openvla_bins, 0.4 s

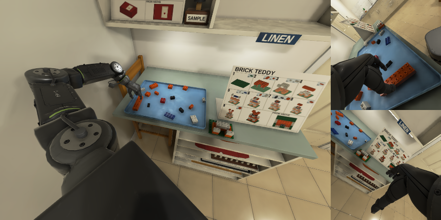R 380 179 169, 0 66 75, 34 -71 62, 81, tips 13 -10 103, 18 89 104, 3 90 105, -11 90 102, -24 88 86. L -186 -78 710, 0 66 75, -99 -13 11, 28, tips 12 -12 104, 12 -67 105, 6 -37 62, -8 -33 55, -18 -33 50. Base. Head 43 49. Camera 541, 0 -66 -75

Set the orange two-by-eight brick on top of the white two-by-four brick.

128 128 128 128 128 128 255 128 128 128 128 128 128 128 128 128 128 128 128 128 128 128 128 142 144 128 127 127 88 128 128 128 128 128 128 128 128 128 128 128 128 128 128 128 128 128 128 128 128
